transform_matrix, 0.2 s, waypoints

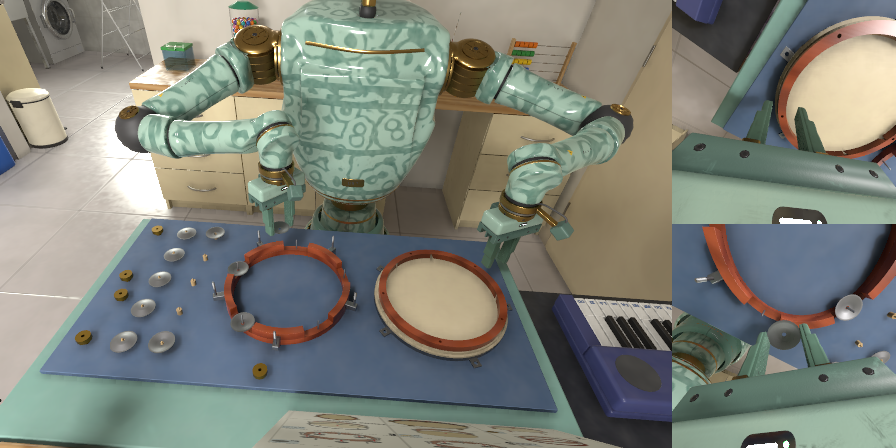R 368 -159 98, 0 0 -100, 73 -68 1, 41. L 430 296 97, 0 1 -100, 42 -91 -1, 32. Base. Camera 991 -29 603, -78 -1 -62, -5 100 5
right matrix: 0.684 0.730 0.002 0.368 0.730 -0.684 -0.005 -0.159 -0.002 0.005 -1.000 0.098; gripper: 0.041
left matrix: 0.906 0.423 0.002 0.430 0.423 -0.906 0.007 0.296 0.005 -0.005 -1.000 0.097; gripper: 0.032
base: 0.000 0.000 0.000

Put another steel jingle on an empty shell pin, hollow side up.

right matrix: 0.625 0.781 0.001 0.361 0.781 -0.625 0.004 -0.127 0.003 -0.002 -1.000 0.098; gripper: 0.031
left matrix: 0.906 0.424 0.003 0.430 0.424 -0.906 0.005 0.295 0.005 -0.003 -1.000 0.097
base: -0.001 0.000 -0.001
